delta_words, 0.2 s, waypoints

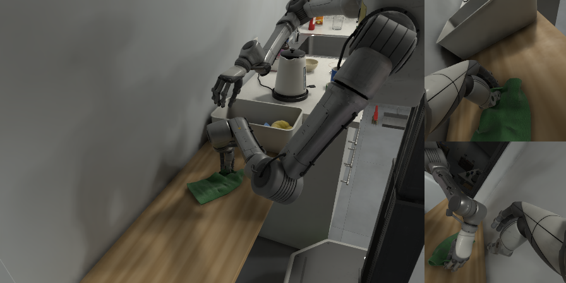R 19 542 1104, -29 90 -32, -61 -43 -67, 39, tips 14 23 134, 25 78 136, 6 79 135, -11 79 131. L 16 797 1025, -2 99 -16, -16 -16 -97, 0, tips 19 -48 130, 25 -64 134, 6 -65 134, -12 -64 132. Camera 818, -3 54 84, 100 6 0

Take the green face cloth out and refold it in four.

R right 0 close 1t500500500i500500499m500501500r500500500 L down 2 near 3 tipaway 0t501481491i498515495m500508497r500503499
